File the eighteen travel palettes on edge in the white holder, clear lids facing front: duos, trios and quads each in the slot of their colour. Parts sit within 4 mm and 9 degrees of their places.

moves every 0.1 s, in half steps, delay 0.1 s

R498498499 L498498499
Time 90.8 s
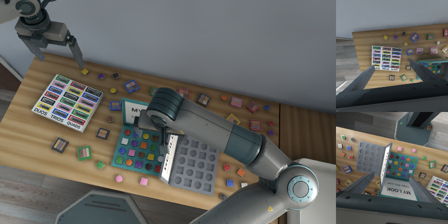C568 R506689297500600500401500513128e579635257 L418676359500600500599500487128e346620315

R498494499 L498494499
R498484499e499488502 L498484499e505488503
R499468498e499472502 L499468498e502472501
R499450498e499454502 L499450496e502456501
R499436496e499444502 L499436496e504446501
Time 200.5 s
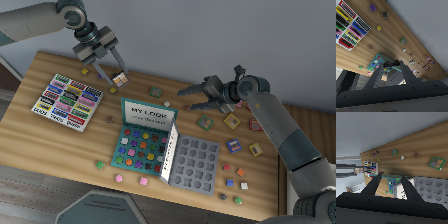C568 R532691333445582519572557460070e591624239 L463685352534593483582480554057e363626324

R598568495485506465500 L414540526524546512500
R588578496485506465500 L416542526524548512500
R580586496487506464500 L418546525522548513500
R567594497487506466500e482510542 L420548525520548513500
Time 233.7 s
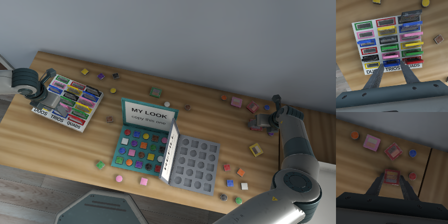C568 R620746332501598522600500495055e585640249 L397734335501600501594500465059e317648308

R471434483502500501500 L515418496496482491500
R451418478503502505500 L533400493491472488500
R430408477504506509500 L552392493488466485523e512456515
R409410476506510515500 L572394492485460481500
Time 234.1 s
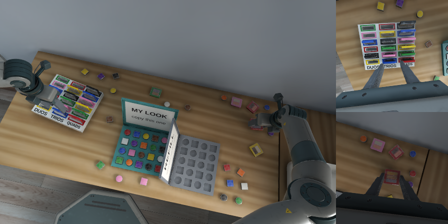C568 R614735330500597523600501494055e590632241 L401721335506600498597494477064e317643308

R395416478507512519500 L589402491482456480500
R383422479510512524500 L603414490480456480500
R375428481511514526500e518474435 L611422490480456480500e541492524
R371432482511514528500 L619432488479456483500e566492532
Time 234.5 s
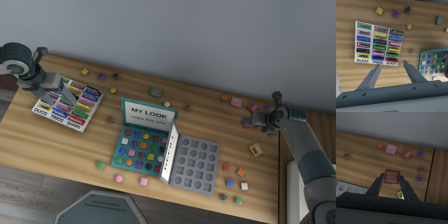C568 R598723326492596528598512487055e594626228 L416707334518598492598482501082e323639312

R369436482509514529500 L621438487477456483500e573492533
R367438483509514529500 L625444486475456484500
R367440483509514529500 L627446488475456484500
R367440483509514529500 L629450487475456484500
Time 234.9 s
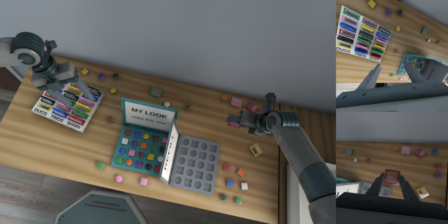C568 R578714324481592535594527481055e596624220 L435698332529595485593476527082e334638317

R367440483508514529500 L629452487473458484500
R367440483508514529500 L629452487471458485500
R367440483508514529500 L629454487469458485500
R367440483508512529500e501496479 L629452487470458487500
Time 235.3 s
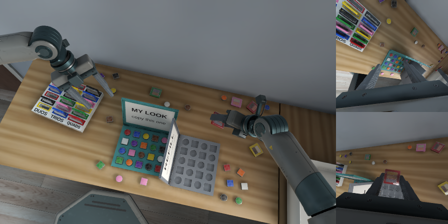C568 R558705321471587540587541475055e596625214 L456691331540589479582475551082e347639321

R367440483508512531500e500494485 L631454487468460488500
R368440485506512531500 L631454487468462488500
R366440487506512531500 L630456485466462488500e593504509
R367440491506512530500 L630458483464462489500
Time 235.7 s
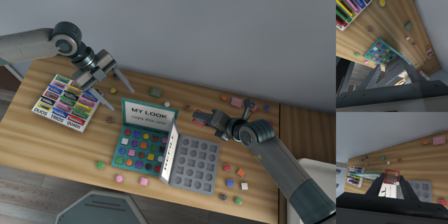C568 R538696319460580546578556471055e597624211 L476684329550583474568482571082e361640323

R368440495506510530500 L629462481465462491500
R376440501505508526500 L628470475465466491500
R387444509504508524500 L622482470469470492500
R406454514503506518500e492480550 L605494469474476494500
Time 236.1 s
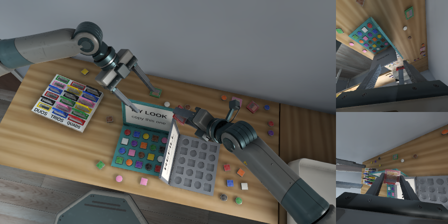C568 R519687319452572550567567468055e596623215 L497679326559575469553494585082e376641323

R427464515501504512500 L583502470482482494500
R453476510 L554504478489490497500
R472484505 L529502486495494497465
R486492502501500502500
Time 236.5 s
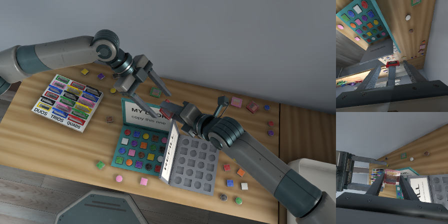C568 R510683321450570551563570467055e595620221 L508680323562571467546500589081e384644322

R492494500
hold
hold
L499498498500500500495
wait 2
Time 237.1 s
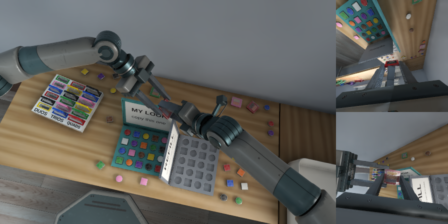C568 R510683322449569551563570467055e595620221 L508680323563571467546501589051e384644322

L499498496
hold
hold
R496498499502500499511
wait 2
